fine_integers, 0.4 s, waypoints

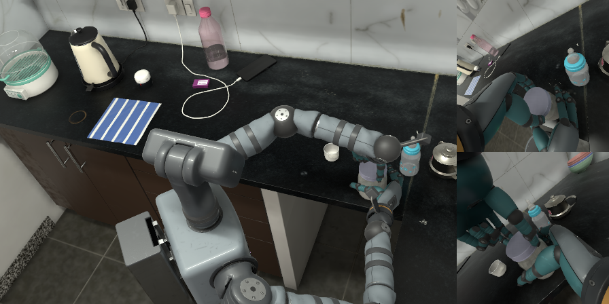R 536 104 924, 0 94 -34, 100 0 -1, 96, tips 15 -12 123, 21 106 124, 4 106 125, -13 107 122, -28 101 104. L 537 104 974, 0 1 -100, -17 -99 -1, 65, tips 15 -5 125, 23 -85 125, 7 -86 125, -10 -43 56, -22 -42 51. Camera 52 -622 2060, 10 67 -74, 92 -35 -19
53638,10386,92381,-14623,-14563,-10181,9600,1476,-1207,12303,2106,10592,12410,420,10625,12549,-1265,10685,12182,-2753,10077,10416,53733,10438,97402,-31239,2674,12,6528,1487,-499,12453,2321,-8499,12535,658,-8555,12533,-1005,-4318,5578,-2180,-4153,5103

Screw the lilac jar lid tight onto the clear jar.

53644,10388,92389,-14626,-14566,-10177,9600,1481,-1209,12313,2060,10534,12381,357,10612,12503,-1291,10666,12111,-2836,10400,10207,53666,10454,96655,-31234,2673,14,5034,1734,-4240,11839,2121,-6700,12346,657,-6754,12208,-1017,-4347,5555,-2141,-4152,5106
